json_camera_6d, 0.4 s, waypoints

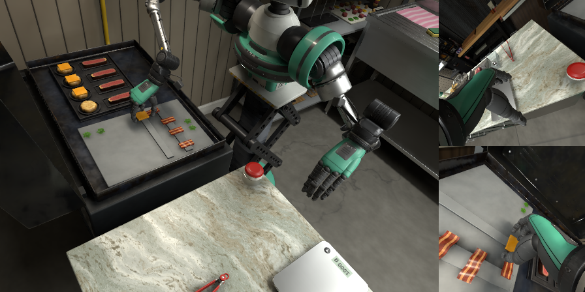R -273 -107 1181, -14 68 72, -79 36 -49, 35, tips 16 12 125, 15 81 126, 7 43 74, -10 40 66, -22 39 59. L 269 90 873, -14 68 72, 76 -40 52, 96, tips 15 12 123, 21 -106 124, 4 -106 125, -13 -107 122, -28 -104 102. Base. Camera 848, 14 -68 -72
{"right": {"position": [-0.273, -0.107, 1.181], "rotation": [0.595, 0.637, -0.489, -0.792, 0.361, -0.493], "gripper": 0.035, "thumb": [0.016, 0.012, 0.125], "index": [0.015, 0.081, 0.126], "middle": [0.007, 0.043, 0.074], "ring": [-0.010, 0.040, 0.066], "little": [-0.022, 0.039, 0.059]}, "left": {"position": [0.269, 0.090, 0.873], "rotation": [-0.640, -0.617, 0.458, 0.756, -0.399, 0.519], "gripper": 0.096, "thumb": [0.015, 0.012, 0.123], "index": [0.021, -0.106, 0.124], "middle": [0.004, -0.106, 0.125], "ring": [-0.013, -0.107, 0.122], "little": [-0.028, -0.104, 0.102]}, "base": [0.000, 0.000, 0.000]}

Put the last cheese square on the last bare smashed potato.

{"right": {"position": [-0.275, -0.106, 1.185], "rotation": [0.596, 0.637, -0.490, -0.791, 0.361, -0.494], "gripper": 0.035, "thumb": [0.015, 0.012, 0.125], "index": [0.015, 0.081, 0.126], "middle": [0.007, 0.043, 0.074], "ring": [-0.010, 0.040, 0.066], "little": [-0.021, 0.039, 0.059]}, "left": {"position": [0.269, 0.090, 0.873], "rotation": [-0.640, -0.617, 0.458, 0.756, -0.399, 0.519], "gripper": 0.096, "thumb": [0.015, 0.012, 0.123], "index": [0.021, -0.106, 0.124], "middle": [0.004, -0.106, 0.125], "ring": [-0.013, -0.107, 0.122], "little": [-0.028, -0.104, 0.102]}, "base": [0.000, 0.000, 0.000]}
